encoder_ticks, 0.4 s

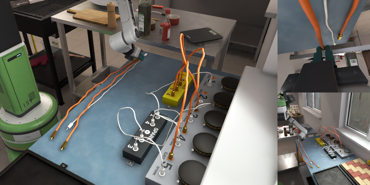R joints -78 78 134 111 -23 -89 38, 606 311 55, 13 72 -68, -99 15 -3, 13. Torso joints 591. Base. Camera 1152 -727 721, -37 70 -61, 88 48 1
1162,2937,3573,3315,1790,1032,2483,13,591,0,0,2048

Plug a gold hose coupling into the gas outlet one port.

1077,2990,3406,3328,1582,1135,2572,0,591,0,0,2048
